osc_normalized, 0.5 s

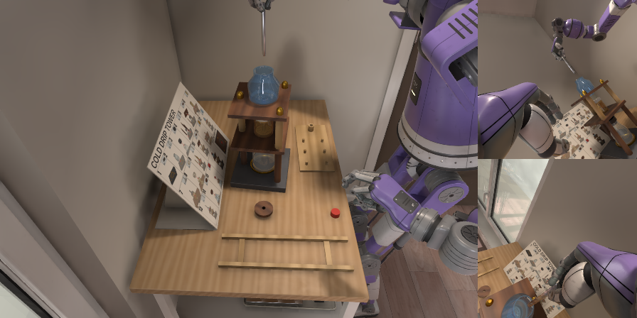R 434 -65 556, -1 0 -100, 91 40 -1, 3, tips 15 37 124, 24 55 125, 7 54 126, -10 40 63. L 234 283 272, 58 -53 -62, -45 42 -78, 34, tips 15 -22 124, 23 -71 126, 6 -71 125, -10 -40 65. Base. Camera 425 774 827, 8 -73 -68, -100 -6 -5

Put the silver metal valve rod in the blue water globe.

[0.001, 0.034, -0.177, -0.007, 0.003, -0.022, 1.00, 0.000, 0.000, 0.000, 0.000, 0.000, 0.000, 0.000, 0.000, 0.000, 0.000, 0.000, 0.000, 0.000, 0.000, 0.000, 0.000, 0.000, 0.000, 0.30, 0.000, 0.000, 0.000, 0.000, 0.000, 0.000, 0.000, 0.000, 0.000, 0.000, 0.000, 0.000, 0.000, 0.000, 0.000]
